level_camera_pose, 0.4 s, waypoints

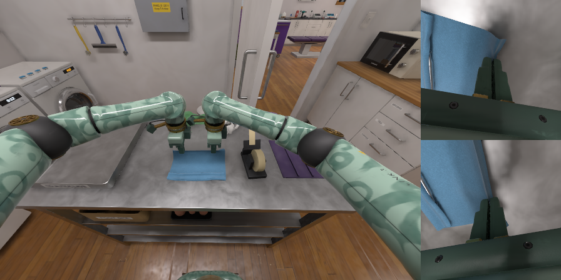R 13 434 378, -1 100 1, 0 -1 100, 2. L -118 437 379, -1 100 0, 0 0 100, 2. Base. Head 0 45. Camera 477, 0 71 71, 100 0 0
R503609345499600501500499600002 L471609345499600500500500600002 B500500500 E500500

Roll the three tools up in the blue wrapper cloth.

R503602339500600499500501600000 L470603339500600499499501600000
